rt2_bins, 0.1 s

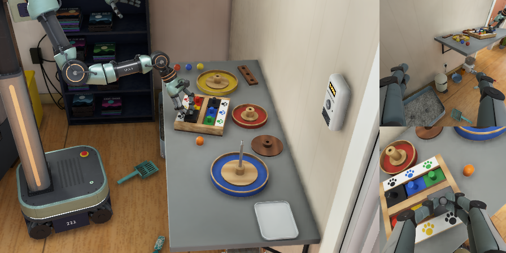R 555 -520 79, 40 -37 -84, -79 -60 -11, 9, tips 0 -14 145, 12 12 147, -12 11 147. L 516 335 138, 61 -72 -34, -78 -62 -8, 126, tips 0 75 145, 12 -74 147, -12 -74 147. Base. Camera 54 -1945 1213, 26 73 -63, 94 -33 0

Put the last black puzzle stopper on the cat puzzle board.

0 129 128 126 126 133 130 255 128 128 128 128 128 128 128 128 128 128 128 128 128 128 128 0 128 128 128 128 128 128 128 128 128 128 128 128
